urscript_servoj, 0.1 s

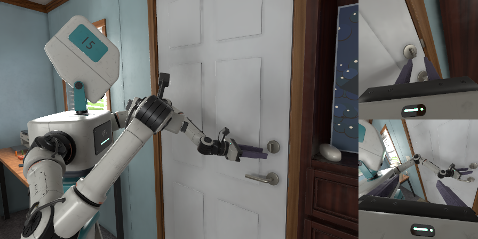R joints 55 59 -13 101 -35 83 -17, 375 -183 1300, -7 98 -16, 92 0 -40, 128. L joints 105 18 -130 78 -161 57 105, 782 179 1081, 97 17 -19, 13 -97 -22, 40. Torso joints 381. Camera 463 -980 1410, -3 99 -15, 100 3 -3
servoj([0.9587, 1.0306, -0.2301, 1.7660, -0.6026, 1.4573, -0.2906]) # right
rq_move(0) # right
servoj([1.8371, 0.3064, -2.2697, 1.3558, -2.8108, 0.9987, 1.8359]) # left
rq_move(176) # left
set_torso([0.381])

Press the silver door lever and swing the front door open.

servoj([0.9630, 1.0294, -0.2324, 1.7646, -0.6037, 1.4578, -0.2882]) # right
servoj([1.8857, 0.4254, -2.2528, 1.4539, -2.7446, 0.8163, 1.5752]) # left
